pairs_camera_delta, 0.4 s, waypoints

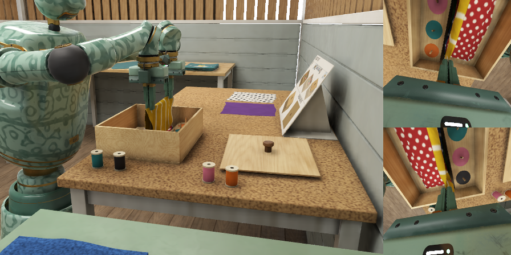R -128 -67 1073, 1 96 28, 97 6 -25, 2. L -81 -117 1238, 0 96 28, -97 -7 24, 2. Base. Camera 1202, 0 -96 -29

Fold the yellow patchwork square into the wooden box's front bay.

R: position x=-8 y=+16 z=+6 rotation rx=+0.5 ry=-0.5 rz=-0.1 grip=-1 | L: position x=-11 y=+14 z=+6 rotation rx=+0.0 ry=-0.2 rz=+0.1 grip=-1 | base forward=+0 left=+0 turn_left=+0.0
